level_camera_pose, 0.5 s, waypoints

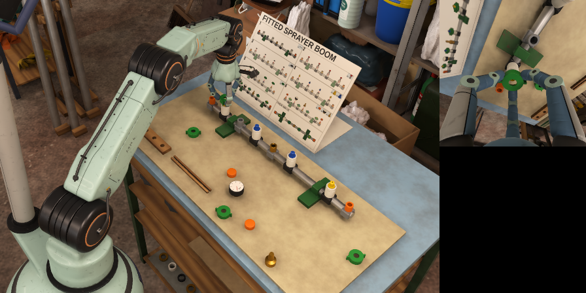R 20 990 1202, 0 100 0, -75 0 -66, 33, tips 0 -24 147, 21 12 146, -21 12 146. Base. Camera 1104, 0 71 70, 100 0 0
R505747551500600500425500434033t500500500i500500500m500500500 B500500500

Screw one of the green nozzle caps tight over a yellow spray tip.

R505752551500600500425500434018t500509497i489493496m512493495
